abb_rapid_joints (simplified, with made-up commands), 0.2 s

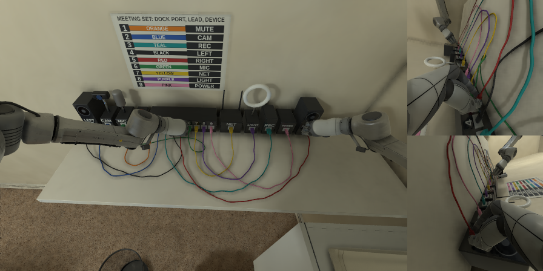R joints 31 64 -45 59 -44 47 42, 700 -470 43, 64 -2 -77, 4 100 1, 3, tips 16 37 134, 17 64 136, 7 49 67, -11 47 60. L joints 69 51 -102 91 -9 -5 39, 705 100 43, 64 -2 -77, 4 100 0, 0, tips 17 -39 134, 17 -62 137, 7 -47 71, -11 -45 63. Torso joints 884. Base. Head 0 47. Camera 138 -2 632, 68 0 -73, 0 -100 0
T_ROB_R: MoveAbsJ [31.5,63.7,-45.2,59.3,-43.9,46.5,41.5], v10, fine, tool0;
T_ROB_R: g_MoveTo 2.8;
T_ROB_R: Set_thumb [16.4,37.2,133.9];
T_ROB_R: Set_index [17.2,63.5,135.8];
T_ROB_R: Set_middle [7.0,48.8,67.4];
T_ROB_R: Set_ring [-10.8,46.7,60.3];
T_ROB_L: MoveAbsJ [68.6,50.7,-101.9,90.8,-9.3,-5.4,38.9], v10, fine, tool0;
T_ROB_L: g_MoveTo 0.0;
T_ROB_L: Set_thumb [16.6,-38.8,134.3];
T_ROB_L: Set_index [17.0,-61.8,136.6];
T_ROB_L: Set_middle [7.3,-47.5,70.9];
T_ROB_L: Set_ring [-10.9,-45.4,63.5];
Set_torso [884.4];
Set_base [0.0,0.0,0.0];
Set_head [-0.1,46.9];

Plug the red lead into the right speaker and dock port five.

T_ROB_R: MoveAbsJ [29.8,66.3,-44.5,63.8,-44.0,45.4,43.3], v100, fine, tool0;
T_ROB_R: g_MoveTo 7.8;
T_ROB_R: Set_thumb [15.4,33.2,132.9];
T_ROB_R: Set_index [16.2,68.5,134.8];
T_ROB_R: Set_middle [7.0,47.8,72.4];
T_ROB_R: Set_ring [-10.8,44.7,64.2];
T_ROB_L: MoveAbsJ [68.6,50.8,-102.0,91.0,-9.3,-5.5,38.9], v10, fine, tool0;
T_ROB_L: g_MoveTo 0.5;
T_ROB_L: Set_thumb [19.6,-45.7,132.3];
T_ROB_L: Set_index [18.1,-53.8,134.3];
T_ROB_L: Set_middle [7.2,-47.6,70.5];
Set_base [-0.2,0.0,0.0];
